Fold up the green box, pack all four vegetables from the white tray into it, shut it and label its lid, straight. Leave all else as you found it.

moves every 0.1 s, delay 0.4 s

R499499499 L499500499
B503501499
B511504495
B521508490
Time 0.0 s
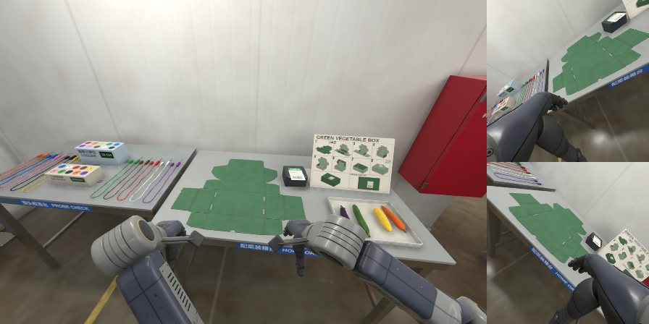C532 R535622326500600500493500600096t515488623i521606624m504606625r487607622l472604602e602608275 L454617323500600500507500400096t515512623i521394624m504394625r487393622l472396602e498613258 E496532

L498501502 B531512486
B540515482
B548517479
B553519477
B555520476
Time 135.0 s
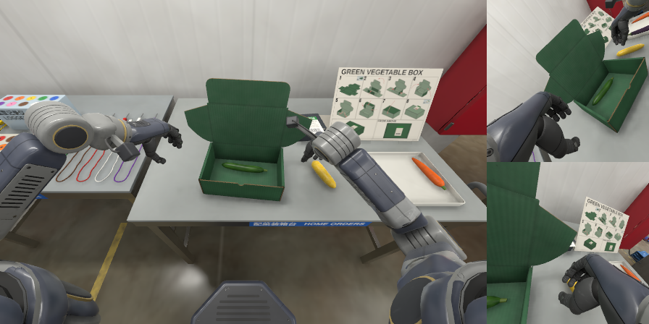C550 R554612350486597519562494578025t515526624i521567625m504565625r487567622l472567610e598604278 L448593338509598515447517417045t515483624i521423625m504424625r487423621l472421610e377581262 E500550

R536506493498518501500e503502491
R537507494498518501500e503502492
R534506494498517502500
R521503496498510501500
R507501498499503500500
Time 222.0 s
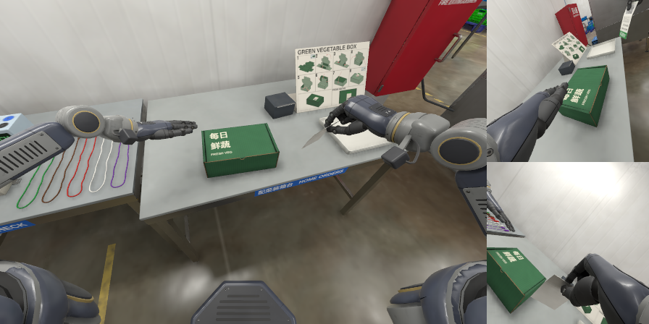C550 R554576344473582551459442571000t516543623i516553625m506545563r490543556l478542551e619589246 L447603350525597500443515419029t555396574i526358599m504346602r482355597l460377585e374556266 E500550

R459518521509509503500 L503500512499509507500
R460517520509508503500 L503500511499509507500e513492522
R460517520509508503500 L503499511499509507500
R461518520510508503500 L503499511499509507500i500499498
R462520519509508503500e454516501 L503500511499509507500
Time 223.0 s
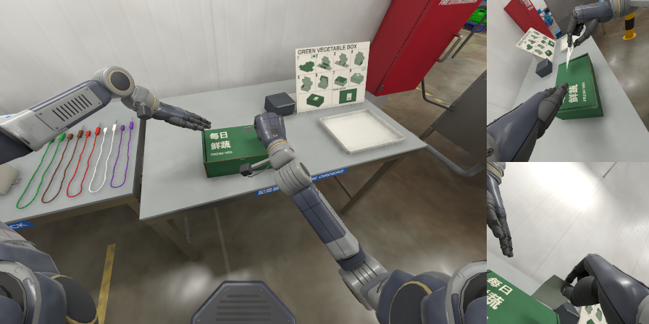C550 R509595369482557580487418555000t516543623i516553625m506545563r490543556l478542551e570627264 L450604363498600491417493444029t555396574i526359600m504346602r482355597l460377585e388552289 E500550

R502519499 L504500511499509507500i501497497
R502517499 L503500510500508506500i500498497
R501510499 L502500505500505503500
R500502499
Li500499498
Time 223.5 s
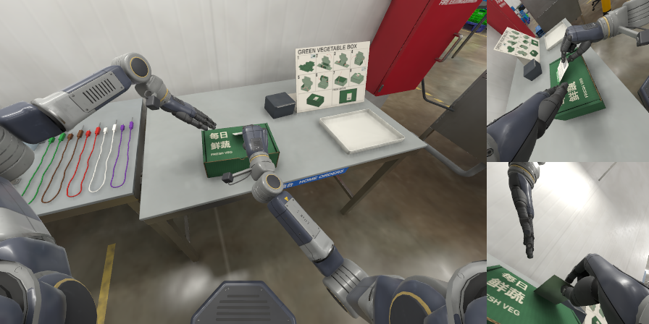C550 R501607372485552584491414551000t516543623i516553625m506545563r490543556l478542551e562630261 L451605369485598491411482458029t555396574i527357598m504346602r482355597l460377585e398550299 E500550

Li500499498
hold
L501499499
R502498500
L502499499
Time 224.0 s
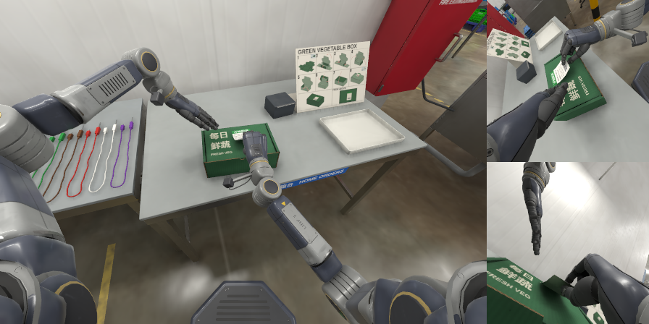C550 R502613372485552584491414551000t516543623i516553625m506545563r490543556l478542551e561631258 L451605373477597492409476467029t555396574i527358599m504346602r482355597l460377585e403550303 E500550

hold
hold
L500499499
hold
L512502502
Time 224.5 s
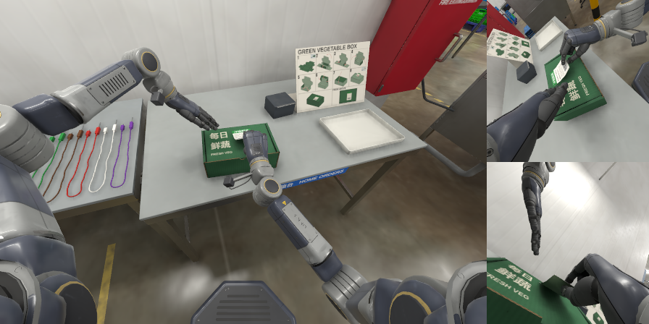C550 R502613372485552584491414551000t516543623i516553625m506545563r490543556l478542551e561631258 L452605373477597492409476467029t555396574i526359600m504346602r482355597l460377585e403550303 E500550

R501500499500500501500 L529506506e520501514
R501500499500500502500 L539508509e527501517
R501499498500500502500 L540508509e529504517
R500499498500500502500 L534511507e526506514
R500499498500500502500 L526515505
L516517503
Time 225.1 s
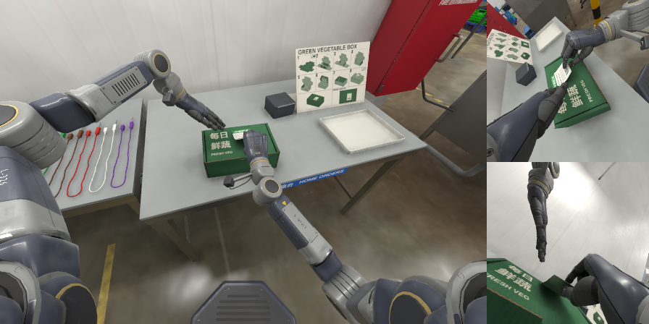C550 R502613373485552584492414551000t516543623i516553625m506545563r490543556l478542551e561631258 L460607375477597492409476467029t555396574i526359600m504346602r482355597l460377585e407551306 E500550

L507519500
L501516499
L499511499
L498509499
L497508498i500499498
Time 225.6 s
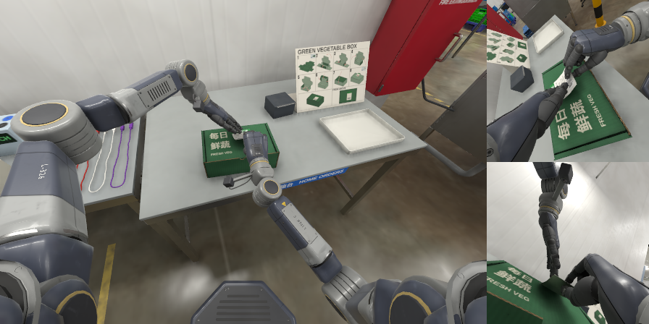C550 R502612372483551584495414551000t516543623i516553625m506545563r490543556l478542551e560631257 L474615378477597491409476467029t555396574i526359600m504346602r482355597l460377585e418554312 E500550

R500499499 L496509498i501498497m499501501
L496510498i501498497
R500499499 L497509498i501498496
L498508498i501498497m497504505
Li501499497m497505506r500500499
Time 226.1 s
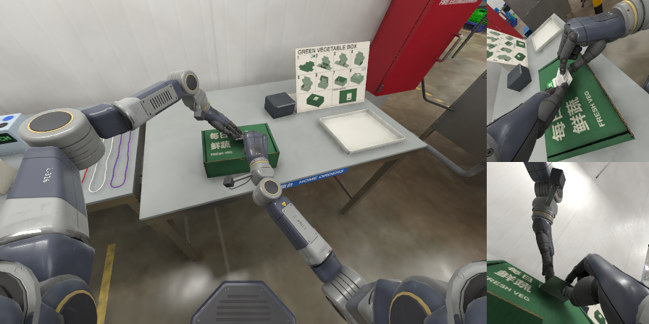C550 R502613372484551584495414551000t516543624i516553625m506545563r490543556l478542551e561631257 L473620378478597492408477467030t555396574i526359600m505345600r482355597l460377585e418558312 E500550

Li502499497m496505507
Rt502509497 Li502499497m496506507r500501500
Rt501504499i501495498 Li502499496m496508509
R500499500t500499500i500501500 Lm495509510r500500501
Rt500498500i500502500 Lm495508509r500500501
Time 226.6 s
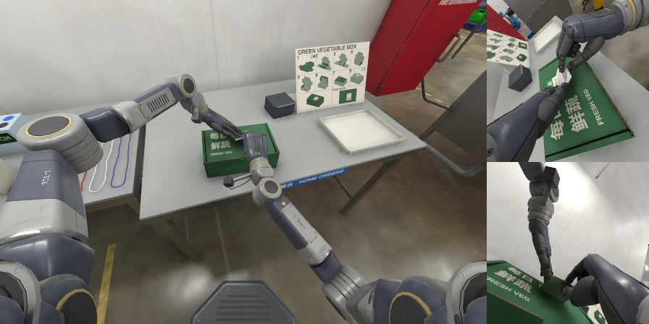C550 R502613372484551584494414551000t516543624i517553625m506545563r490543556l478542551e561631258 L473622379481598494408480467032t555396574i526357598m506342596r482355597l460377585e416560312 E500550

R501500499t500497500i499503500 Li502499497m495510511
Rt500496500i499504500 Li501501501m495511512
R501500498t500492500i499506500m500499503r500499502l500499501 Li499501503
R501500497t500491500i499505500m500500504r500498506l501498505 L498505499m496512513
R501499495t500492500i500504501m500497505r500499504l501499504 L497505501i499502504
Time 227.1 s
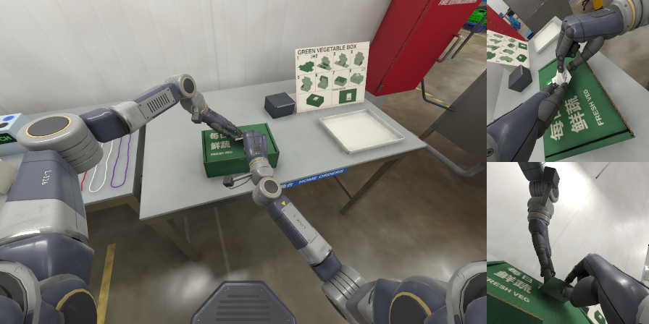C550 R502612373483551584494414551000t515541624i517555625m506545563r490543556l478542551e561631258 L473622379481598494408480467032t555396574i527356594m505343597r482355597l460377585e416560312 E500550

R501499493t500495500i500503501m500499506r500497504l501499506 L497506502i500500501m496512514
R502497490m500500505r500498504 L497506502m494511512
R502496487m500501504l500499504 L497506502m493513513
R502497485t499502499l500500502 L497506502m492513514
R503499484t499503500m500500502r500500502 L497506501m492513513
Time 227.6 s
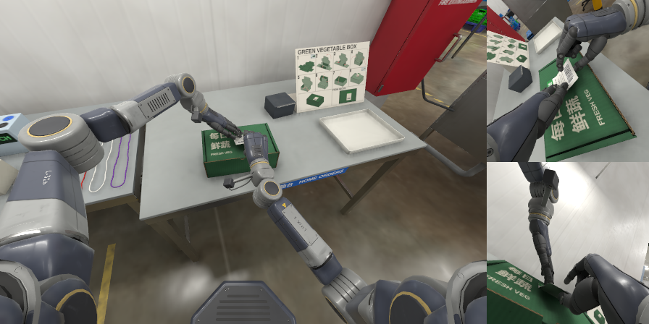C550 R502613371484551584495414551009t515528625i516562625m507543568r490542560l478540555e560631257 L473621379481598494407481468031t555396574i527357597m506344598r482355597l460377585e416560312 E500550

R504500483t500503500 L497507501m493513513
R502500488r500501501
R501500495r500501501 Lm494513513
Rt500501500
Lm495514513
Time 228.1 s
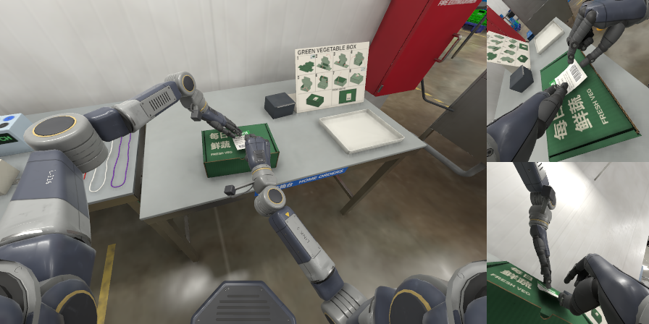C550 R503612365483551584495414551009t515529624i516563626m507543573r490540565l478539559e558633250 L473621381482598494407481468030t555396574i527356597m504345600r482355597l460377585e418560313 E500550

Lm495513512
Lm495513512
Lm495514513
R498502501
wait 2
R502500500499499500500t500499500i499501500
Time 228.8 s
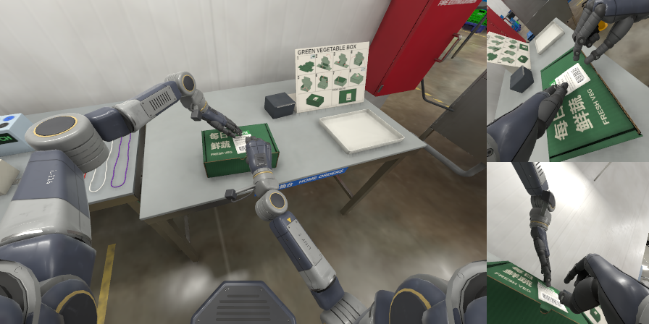C550 R503612362483551584495414551007t515531624i516563626m507543574r490540566l478539560e557633245 L473621381482598494407481468030t555396574i527356597m504346601r482355597l460377585e418560313 E500550

R508497501497497499500t500491500i499509500 L497505496
R513493503496494497500t500482500i500518500 L497502494
R515489504496493497500t500481500i500519500e514498508 L498499493
R517486504496492497500e529495518 L498498493m499514513
R521486504494489495500e551487528 Lm500512512
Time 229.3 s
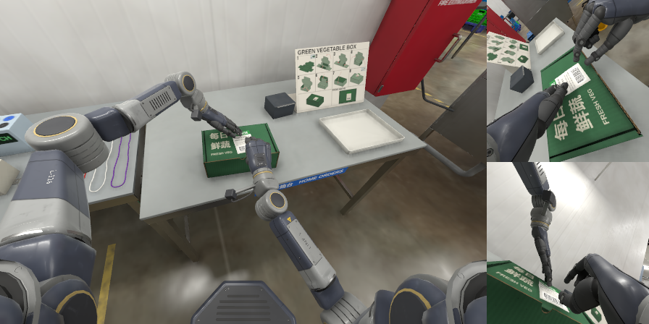C550 R504612362483552583494415552008t515530624i515564626m507543574r490540566l478539560e557633245 L473621381482598494407481468030t555396574i527356597m504346601r482355597l460377585e418560313 E500550

R524487504493487494500e568475535 L498501496m500511510
R527487505491487494500e574461536 L504496492m501509509e503491501
R528485506490486494500e573449534 L510491485m501510509
R526484505491486494500e565441529 L510493478m505508507
R524484504492487494500e555437522 L507498473m503503503
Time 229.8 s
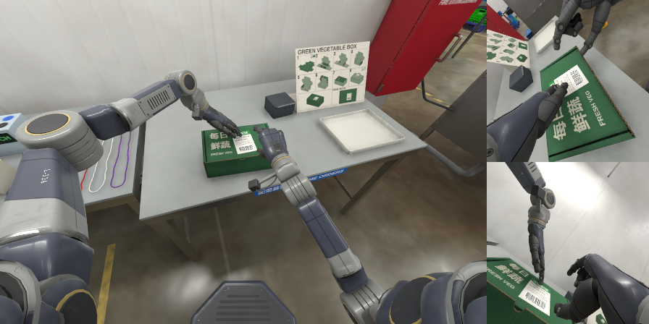C550 R513606364474561575479421557039t515510624i515584626m507543574r490540566l478539560e569631251 L473619379480598493408479467028t555396574i527356597m499350606r482355597l460377585e416559312 E500550

R522485504493488495500e546432517 L503502477m503498498
R520486504493489496500e535436512 L501505488m504496496
R521487506493491496500e519455509 L499508497m505495495
R514490504495493497500e507479506 L498509499m504495496
R504494500e501495503 L497511498m503494495
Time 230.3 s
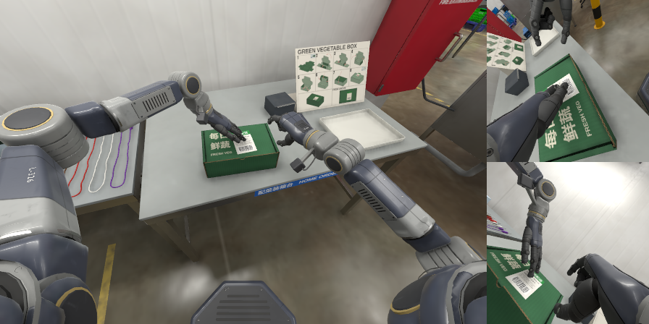C550 R528600367467576556455435561039t515510624i515584626m507543574r490540566l478539560e605603266 L477617369478597492409476467023t555396574i527356597m501359615r482355597l460377585e413554310 E500550

Re499500502 L498510498m502494495
R499500500500499501500 L500508498m501496495
R500501500 L503500496m501497496
L506489493
L507488484m501498498
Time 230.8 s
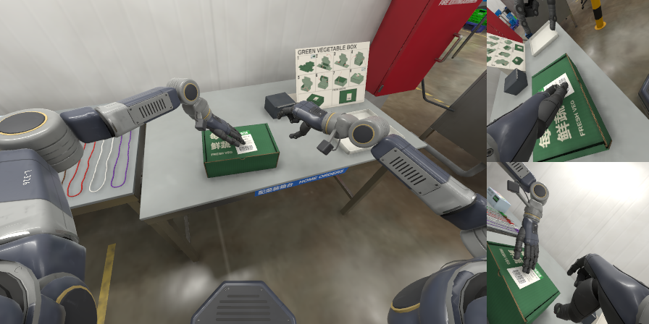C550 R535595368465582546444443560039t515510624i515584626m507543574r490540566l478539560e616584270 L476620368480598493408479466028t555396574i527356597m506350606r482355597l460377585e410556309 E500550

L507493473m499497496e493489495
L503502475m498498497
L500508488m498498497
L498510498m499498497
L497510500m500498498
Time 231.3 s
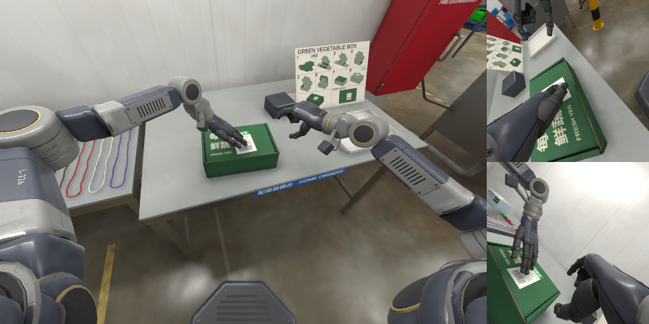C550 R535596368464582545444442560039t515510624i515584626m507543574r490540566l478539560e615584269 L478617362478597492409476467030t555396574i527356597m506347603r482355598l460377585e409554308 E500550

L497507499
L498505498m499504504
L498490498m498503503
L495468498m498503502e500480498
L484458493m499500499
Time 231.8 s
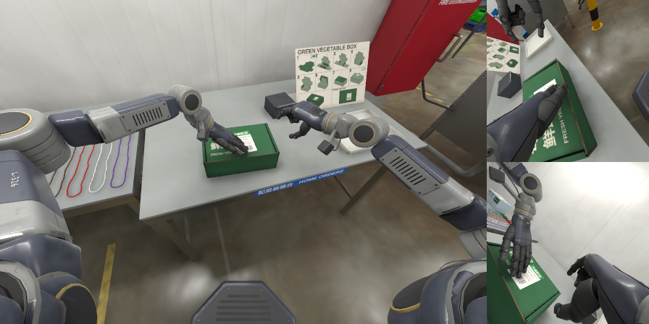C550 R535595368464582545444442560039t515510624i515584626m507543574r490540566l478539560e615584270 L478621358479597493408477467031t555396574i527356597m505345601r482355598l460377585e406554306 E500550

L469464484m500499499
L458474479e471487473
L454479479e470489469
L454481479m501500500e471501469
L455481479e473508469
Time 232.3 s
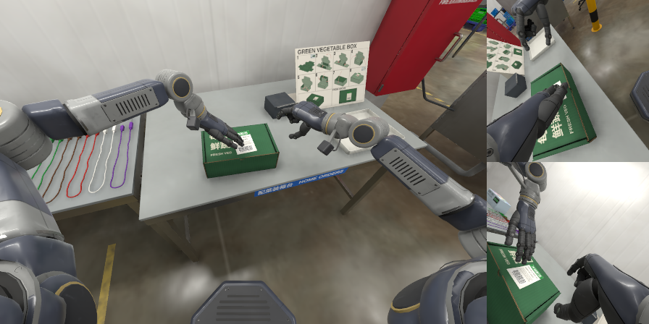C550 R535596368464582545444442560039t515510624i515584626m507543574r490540566l478539560e615584269 L472609356478597492409476467029t555396574i527356597m504347602r482355598l460377585e403548303 E500550

L467486485
L485494493
L498499498
hold
hold
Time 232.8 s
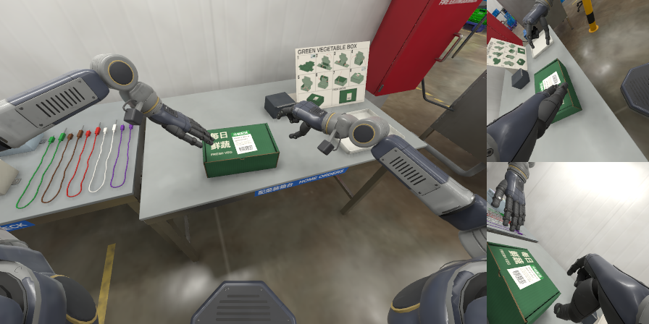C550 R535595368464582545444442560039t515510624i515584626m507543574r490540566l478539560e615584270 L449597345478597492409476467030t555396574i527356597m504347602r482355598l460377585e386545286 E500550

hold
hold
R500498498 L499499499
R500498498
hold
hold
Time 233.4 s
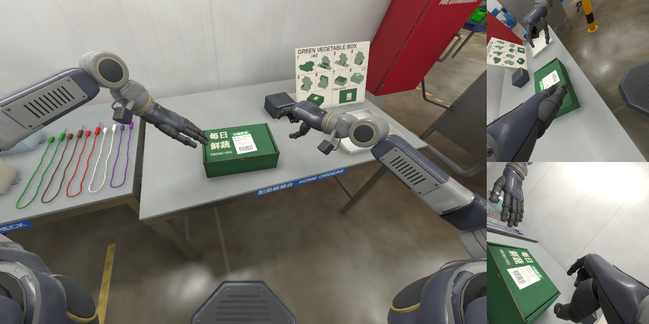C550 R535595368464582545444442560039t515510624i515584626m507543574r490540566l478539560e615584270 L447596344477597492409476467030t555396574i527356597m505347602r482355598l460377585e384546284 E500550

hold
hold
hold
hold
hold
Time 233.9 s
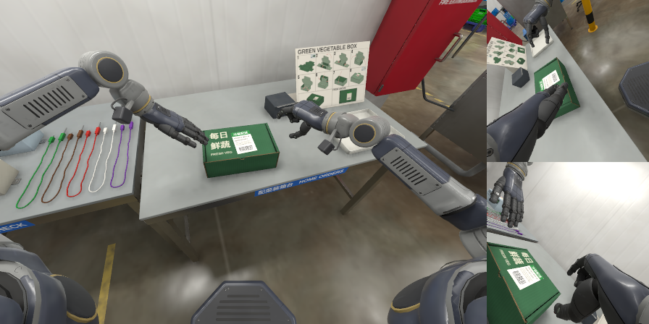C550 R535595368464582545444442560039t515510624i515584626m507543574r490540566l478539560e616584270 L447596345477597492409476467030t555396574i527356597m505347602r482355598l460377585e384546284 E500550

hold
hold
hold
hold
hold
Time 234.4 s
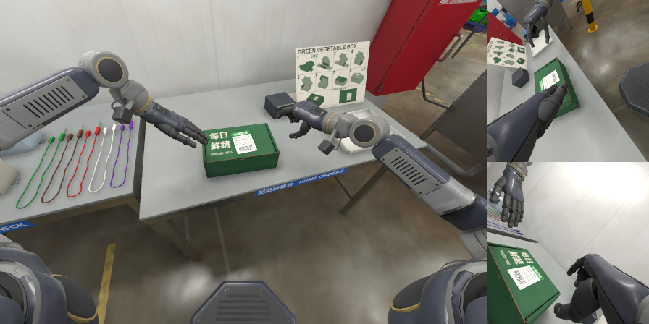C550 R535595368464582545444442560039t515510624i515584626m507543574r490540566l478539560e616584270 L447596345477597492409476467030t555396574i527356597m505347602r482355598l460377585e384546284 E500550

done
